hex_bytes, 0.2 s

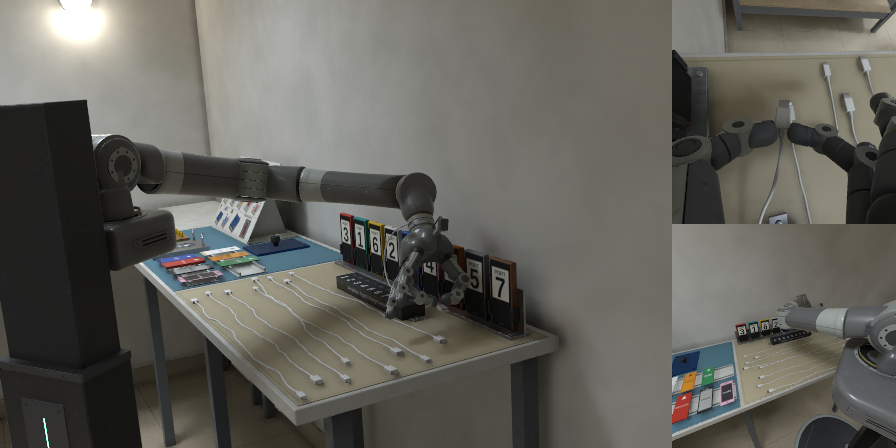R 180 469 1444, 8 74 -67, -95 -14 -27, 8, tips 0 -18 159, 30 96 176, 0 13 160, -30 98 175. Base. Camera 537, -1 19 98, 100 7 0

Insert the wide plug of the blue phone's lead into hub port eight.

98584764C8287AE87DFFF8008008008007DA801800800800800800800800800800
